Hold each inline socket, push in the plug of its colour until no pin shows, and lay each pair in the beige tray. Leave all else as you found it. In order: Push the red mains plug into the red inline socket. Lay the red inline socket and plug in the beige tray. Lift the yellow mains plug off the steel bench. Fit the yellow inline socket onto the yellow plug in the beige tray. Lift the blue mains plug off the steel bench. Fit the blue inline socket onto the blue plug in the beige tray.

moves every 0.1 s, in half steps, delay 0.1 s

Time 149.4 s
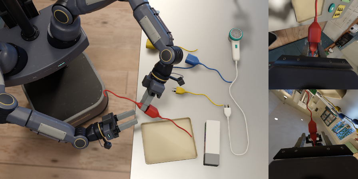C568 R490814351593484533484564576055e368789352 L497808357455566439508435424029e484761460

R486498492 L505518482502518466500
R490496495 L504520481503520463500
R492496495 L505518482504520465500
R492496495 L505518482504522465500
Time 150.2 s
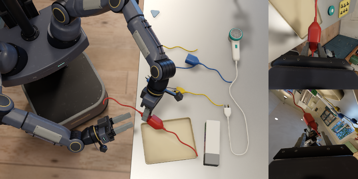C568 R486814348593484533484564576055e365788351 L501816349475585454456447427029e480762448

R491496494 L505516482509524469500
R491496494 L505518482510526470500
R491496494 L508518483510526470500
R492496495 L508516483511526472500
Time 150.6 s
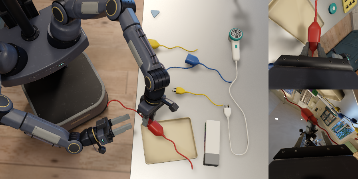C568 R485813346593484533484564575055e364788351 L502820345487592463434464435029e477763440

R492496495 L507516484514526473500
R492496495 L505516482514528473500
R491496494 L505518482515526474500
R492496495 L507524484514524477500
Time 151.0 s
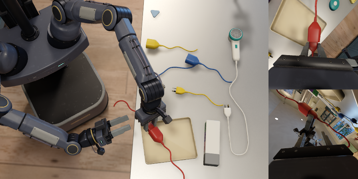C568 R484813345593484533484564575055e363788350 L504824341499596473417484447029e474766431

R493498497 L506534487512520481500
R497498499 L504544488506514487500
R497498499 L504556491505508492500
L500560493
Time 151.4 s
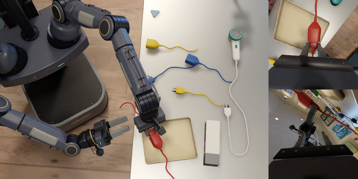C568 R483813344593484533484564576055e363788350 L506832338507598479410497457029e471770424

L500556496
L499544498
L500532500
L500518500
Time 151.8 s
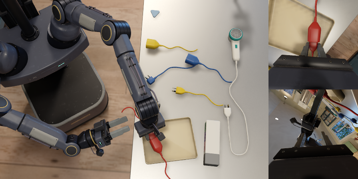C568 R483813344593484533484564576055e363788350 L506844337507598480409498458029e472775421

L498510501500500500510
L497504502500500500509
hold
hold
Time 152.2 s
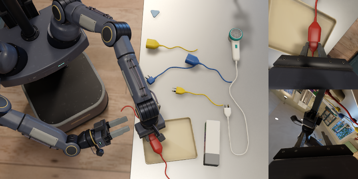C568 R483813344593484533484564575055e363788350 L506846337507598480409498458037e473777421

hold
hold
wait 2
L497490502
L498480504
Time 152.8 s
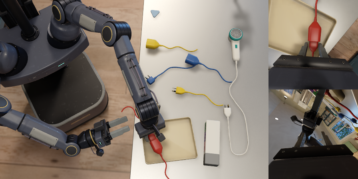C568 R483813344593484533484564576055e363788350 L506846337507598480409498458038e473776421

L497462507e499492506
L496448509e499486510
L499440517499496498500e498476515
L504444526499492498500
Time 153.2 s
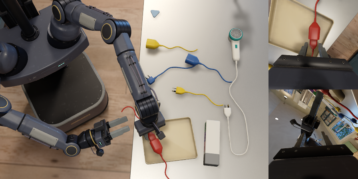C568 R483813344593484533484564576055e363788350 L506839338508598480409498458038e473774423

L513460539501482497500
L523478552501474497500
L528496563500468496500
L535502570499466494500
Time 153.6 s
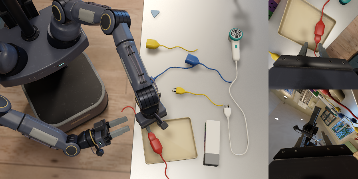C568 R483813344593484533484564575055e363788350 L509831345511597481415500448038e473766429

L536506572499464494500
L537506574499462494503
L534508573499464494500
L534506573499464494510
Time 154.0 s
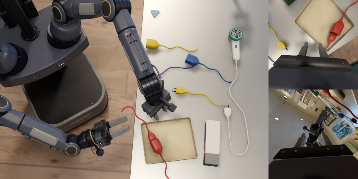C568 R483813344593484533484564575055e363788350 L517832359520597484431502428038e473759439

L536508572496464493500
L536506572496464493514
L536506572495464492500
L534506569495464492500e498484530
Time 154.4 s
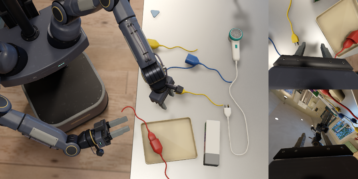C568 R483813344593484533484564575055e363788350 L525834374528595487452503412056e472753447

L531506565495466492500
L526504557494472494500
L518502540495480496500
L509500525498488497500
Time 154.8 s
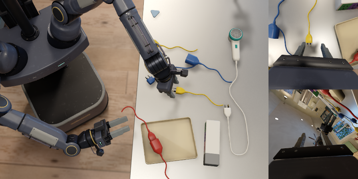C568 R483813344593484533484564575055e363788350 L532836387536593491474501403056e471750453

L503498512
hold
hold
hold
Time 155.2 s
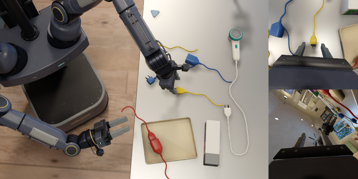C568 R483813344593484533484564575055e363788350 L533836390538592492479500402056e471749454

L498504501
L500512500
L503526501501498502500
L504534500
L506542499
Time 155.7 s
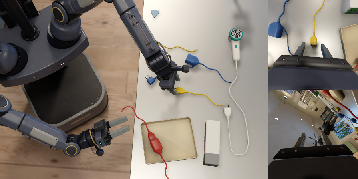C568 R483813344593484533484564575055e363788350 L534839390537592492480500402056e472750453

L506540499
L503528498
L500516500
L498506501
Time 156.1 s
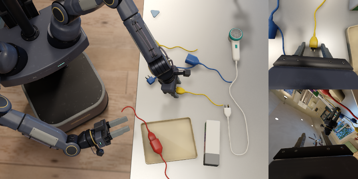C568 R483813344593484533484564575055e363788350 L536847390537593493480500402056e474754450

hold
hold
L497498499500500500460
L497498499500500500460
L497498499500500500460
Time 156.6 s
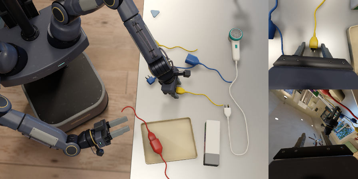C568 R483813344593484533484564575055e363788350 L536848390537593493480500402056e475754450

L498496501
L498496501500500500460
L498496501500500500466
hold
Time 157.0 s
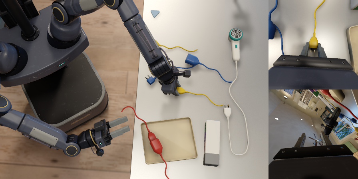C568 R483813344593484533484564575055e363788350 L536848390537593493480500402029e475754450

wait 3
L498490501
L497478502
R498498504 L496458500500502500500
R498496508496500500500 L491444501500504500500
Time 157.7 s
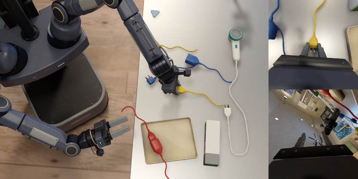C568 R483813344593484533484564575055e363788350 L536846390537593493480500402029e474753450

R502496518489496497500 L483436499501510502500
R505494527482492497500 L471440499503518505500
R508496540473490495500 L460444499503528508500
R510492550468488494500 L451450500502534511500
